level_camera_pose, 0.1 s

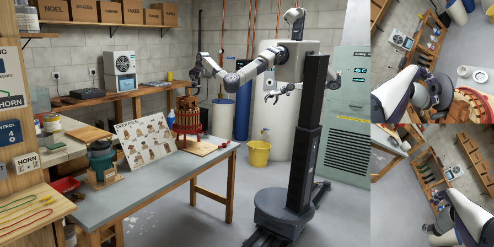R 754 549 2384, -19 91 37, -95 -27 17, 60, tips 15 9 125, 24 84 126, 6 84 125, -10 40 66, -21 40 59. L 69 325 2013, -22 97 -5, 22 0 -97, 32, tips 16 -24 124, 24 -72 125, 6 -71 125, -10 -43 56, -22 -42 51. Base. Camera 781, 0 30 95, 100 0 0
R689637846481591537405473517060t500500500i500500500m500500500r500500500l500500500 L517581753478597495522500403032t500500500i500500500m500500500r500500500l500500500 B500500500

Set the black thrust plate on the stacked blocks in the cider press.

L508576743478598498512501401018t500480495i499510498m500510497
